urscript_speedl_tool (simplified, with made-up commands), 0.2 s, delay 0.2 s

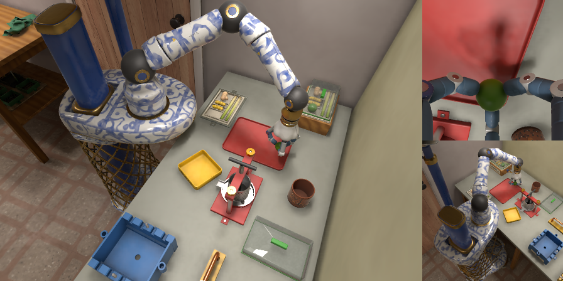R 267 825 629, 0 100 0, 74 0 -67, 31, tips 0 -25 132, 20 11 132, -20 11 132. Base. Camera 882, 0 78 63, 100 0 0

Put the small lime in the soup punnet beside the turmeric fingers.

speedl(in_tool([0.001, -0.285, -0.013, 0.01, -0.01, -0.04]), a=5)
rq_move(225)
set_thumb([0.000, 0.000, 0.000])
set_index([0.000, 0.000, 0.000])
set_middle([0.000, 0.000, 0.000])
set_base([0.000, 0.000, 0.00])
